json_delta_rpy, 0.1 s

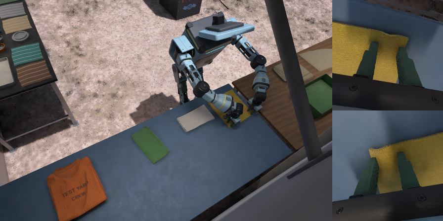R 611 -106 816, 0 0 -100, -100 2 0, 29. L 612 122 817, 1 0 -100, 100 -1 1, 29. Base. Camera 1059 -1100 2323, -45 34 -83, 53 85 6

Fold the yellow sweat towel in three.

{"right": {"position": {"x": -0.7, "y": 0.1, "z": 0.0}, "rotation": {"roll": 0.1, "pitch": -0.1, "yaw": -0.1}, "grip": 0.24}, "left": {"position": {"x": -0.3, "y": 0.0, "z": 0.1}, "grip": 0.24}}
